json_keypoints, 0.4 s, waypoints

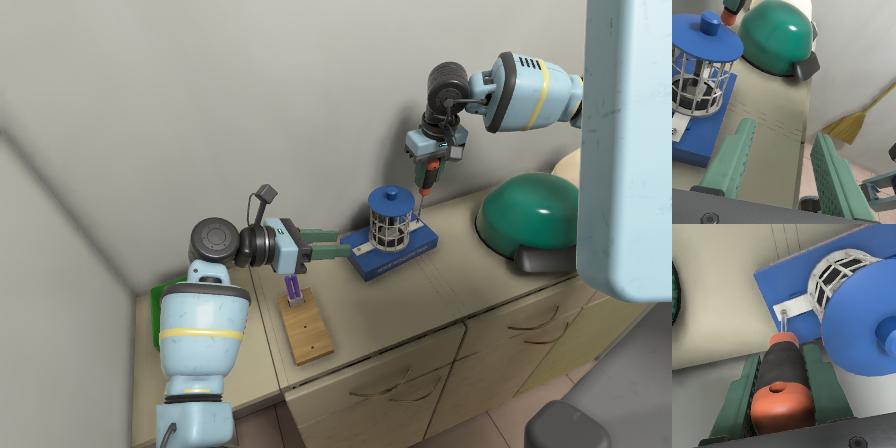R 592 -183 197, 9 -2 -100, 23 97 0, 31. L 535 93 218, -23 -90 -36, -96 15 24, 44. Base. Camera 168 308 690, 61 -36 -71, -56 -83 -6
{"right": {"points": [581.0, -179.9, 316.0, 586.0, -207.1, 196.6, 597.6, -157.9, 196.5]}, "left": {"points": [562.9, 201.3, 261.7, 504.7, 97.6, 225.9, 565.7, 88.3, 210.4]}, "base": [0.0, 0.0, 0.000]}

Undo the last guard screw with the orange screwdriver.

{"right": {"points": [580.5, -180.2, 316.7, 583.4, -188.0, 196.5, 600.6, -177.9, 198.0]}, "left": {"points": [562.7, 201.0, 261.3, 504.5, 97.3, 225.8, 565.5, 87.9, 210.2]}, "base": [-0.2, -0.4, 0.000]}
